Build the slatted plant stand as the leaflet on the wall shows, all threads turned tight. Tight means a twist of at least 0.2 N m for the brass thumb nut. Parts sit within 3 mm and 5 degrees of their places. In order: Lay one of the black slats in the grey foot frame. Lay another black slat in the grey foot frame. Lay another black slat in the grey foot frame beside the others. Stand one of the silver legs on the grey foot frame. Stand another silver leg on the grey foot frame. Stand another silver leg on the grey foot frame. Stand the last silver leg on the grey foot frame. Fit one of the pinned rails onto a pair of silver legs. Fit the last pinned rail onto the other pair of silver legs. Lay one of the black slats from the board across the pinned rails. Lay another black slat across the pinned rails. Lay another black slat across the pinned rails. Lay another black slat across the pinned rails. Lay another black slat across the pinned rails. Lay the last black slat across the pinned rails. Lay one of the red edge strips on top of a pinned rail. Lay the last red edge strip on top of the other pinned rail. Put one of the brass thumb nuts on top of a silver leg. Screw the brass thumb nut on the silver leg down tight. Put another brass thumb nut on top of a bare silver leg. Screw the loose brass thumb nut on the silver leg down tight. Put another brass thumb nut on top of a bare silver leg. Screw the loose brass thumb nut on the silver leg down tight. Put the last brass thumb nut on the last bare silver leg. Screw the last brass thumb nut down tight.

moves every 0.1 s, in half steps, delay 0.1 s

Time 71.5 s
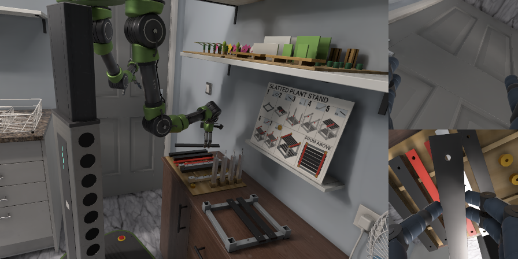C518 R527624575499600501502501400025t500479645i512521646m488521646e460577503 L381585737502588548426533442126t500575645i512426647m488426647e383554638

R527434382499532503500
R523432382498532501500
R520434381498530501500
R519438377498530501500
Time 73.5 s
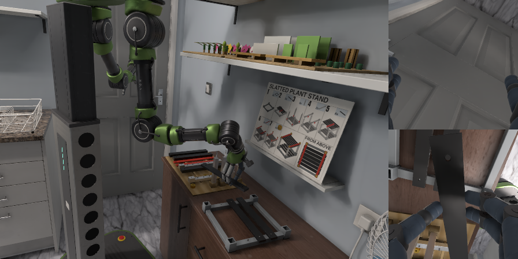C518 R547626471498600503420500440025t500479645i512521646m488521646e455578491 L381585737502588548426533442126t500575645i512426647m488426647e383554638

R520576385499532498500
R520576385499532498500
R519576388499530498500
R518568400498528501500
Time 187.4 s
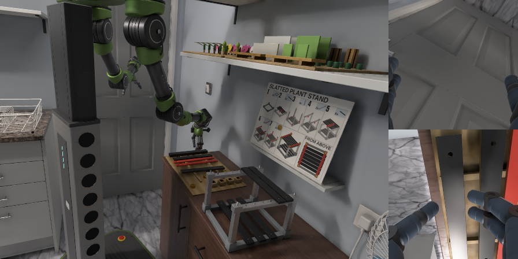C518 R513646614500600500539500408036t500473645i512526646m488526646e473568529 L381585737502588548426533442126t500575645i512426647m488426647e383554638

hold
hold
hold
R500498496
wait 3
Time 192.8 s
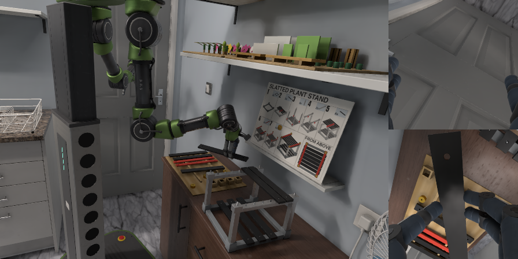C518 R550609510511598518444521420025t500478645i512520646m488520646e450578493 L381585737502588548426533442126t500575645i512426647m488426647e383554638

R532478369505534496500t500512496m500489496
R532484369504536498500
R532490369504536498500
R532494369504536498500
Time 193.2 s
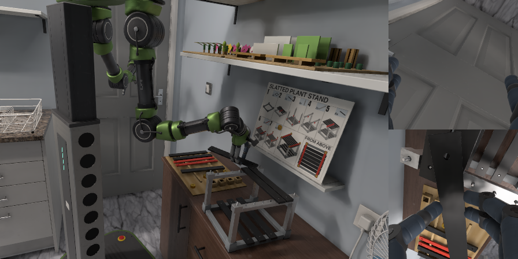C518 R557605485517597518427525436025t500478645i512520646m488520646e456578491 L381585737502588548426533442126t500575645i512426647m488426647e383554638

R532500369504536498500
R532504369503536497500
R533508371503534497500
R530512374503534497500
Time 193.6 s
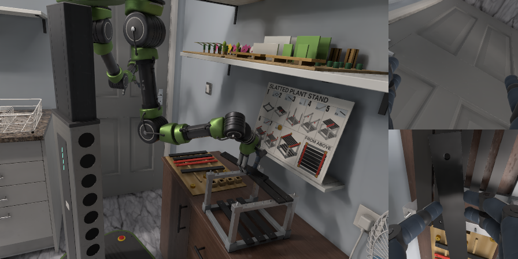C518 R562605466522596516417527451025t500478645i512520646m488520646e461577487 L381585737502588548426533442126t500575645i512426647m488426647e383554638

R527514391504530498500
R520514414502524499500
R513514446
R504514474499508498500
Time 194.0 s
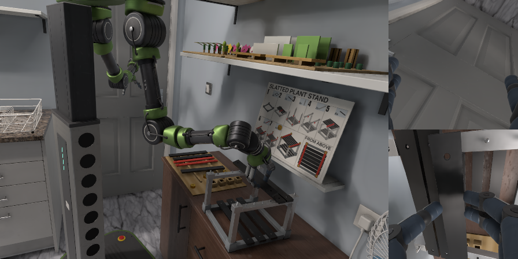C518 R567608447525596514410529467025t500478645i512520646m488520646e467576481 L381585737502588548426533442126t500575645i512426647m488426647e383554638

hold
hold
hold
hold
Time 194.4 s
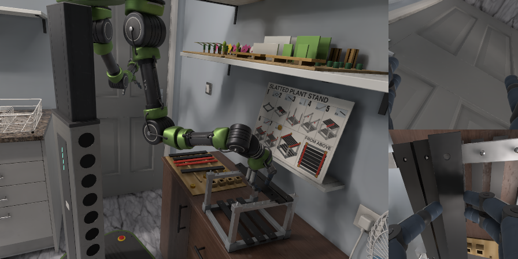C518 R567609446526596514410529468025t500478645i512520646m488520646e467576481 L381585737502588548426533442126t500575645i512426647m488426647e383554638

R499500498
hold
R499504498501500502500
R499514498500500504500
R499520498
R499522498499500503500
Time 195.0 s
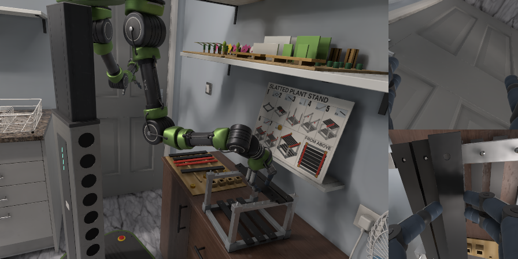C518 R567610446525596514409528468025t500478645i512520646m488520646e467576481 L381585737502588548426533442126t500575645i512426647m488426647e383554638

R499516498
hold
hold
hold
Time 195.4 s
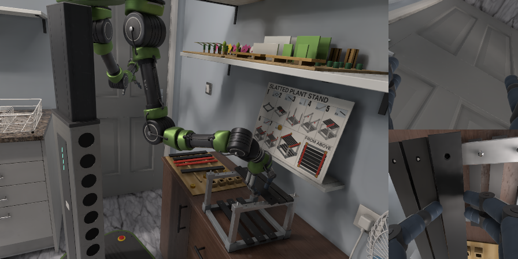C518 R567613446524596513409527468025t500478645i512520646m488520646e467576481 L381585737502588548426533442126t500575645i512426647m488426647e383554638

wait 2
Rt500509498i500492498m500492497
Rt500503499i500497499m500497499
Rt500499500i500501500m500501500
Rt500498500i500502500m500502500
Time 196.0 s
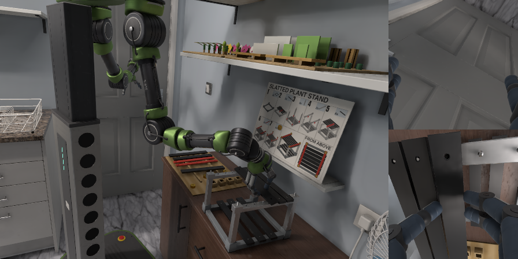C518 R567613446524596513409527468026t500477645i512520646m488521646e467576481 L381585737502588548426533442126t500575645i512426647m488426647e383554638

Rt500497500i500503500m500503500
hold
Rt500499500i500503500m500503500
Rt500499500i500503500
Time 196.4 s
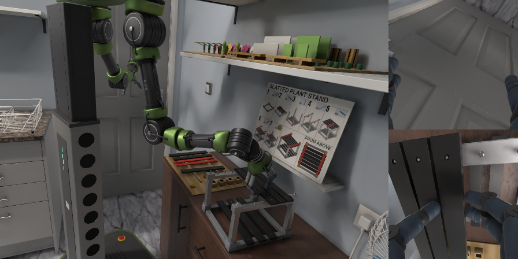C518 R567613446524596513409527468033t500474645i512524647m488524646e467576481 L381585737502588548426533442126t500575645i512426647m488426647e383554638

Rm500502500
hold
Rt500499500
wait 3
R497500499
hold
hold
R497486499
R497470503500498500500
